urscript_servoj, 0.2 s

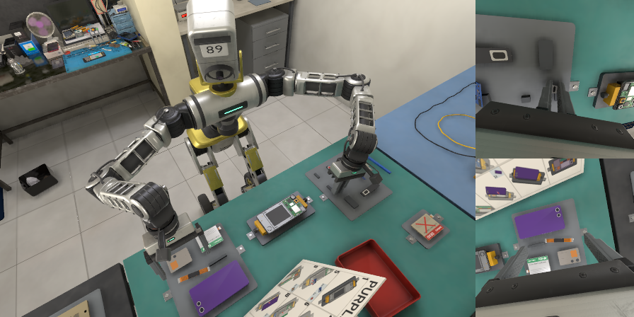R joints 84 60 -56 94 -101 101 27, 507 -348 134, 35 2 -94, 4 -100 0, 110. L joints 96 47 -92 92 -80 81 36, 497 190 23, 6 -21 -98, -16 -97 20, 11. Torso joints 241. Base. Camera 766 -285 763, -59 25 -76, 47 88 -7
servoj([1.4718, 1.0519, -0.9801, 1.6483, -1.7646, 1.7641, 0.4761]) # right
rq_move(0) # right
servoj([1.6718, 0.8117, -1.6108, 1.6022, -1.3908, 1.4116, 0.6255]) # left
rq_move(229) # left
set_torso([0.241])
set_base([0.000, 0.000, 0.0000])

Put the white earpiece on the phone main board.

servoj([1.7092, 0.7971, -1.5980, 1.6228, -1.3997, 1.4305, 0.6817]) # left
rq_move(234) # left
set_base([0.000, 0.000, -0.0001])
